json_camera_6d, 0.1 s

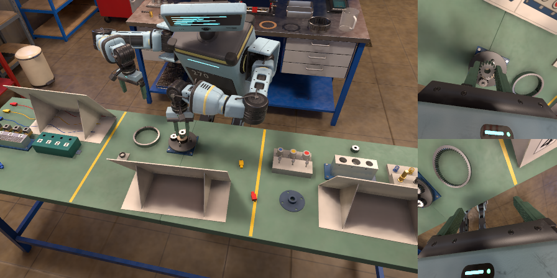R -356 -221 1444, 3 70 72, -88 -32 35, 110. L -116 -28 1324, 4 79 61, -100 0 6, 34. Base. Camera 1055, -3 -69 -72
{"right": {"position": [-0.356, -0.221, 1.444], "rotation": [-0.478, 0.640, -0.602, -0.878, -0.322, 0.354], "gripper": 0.110}, "left": {"position": [-0.116, -0.028, 1.324], "rotation": [-0.047, 0.614, -0.788, -0.998, 0.000, 0.059], "gripper": 0.034}, "base": [0.000, 0.000, 0.000]}

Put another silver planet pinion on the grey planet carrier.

{"right": {"position": [-0.355, -0.220, 1.445], "rotation": [-0.477, 0.641, -0.601, -0.878, -0.322, 0.354], "gripper": 0.110}, "left": {"position": [-0.134, -0.011, 1.344], "rotation": [-0.049, 0.615, -0.787, -0.998, -0.005, 0.058], "gripper": 0.000}, "base": [0.000, 0.000, 0.000]}
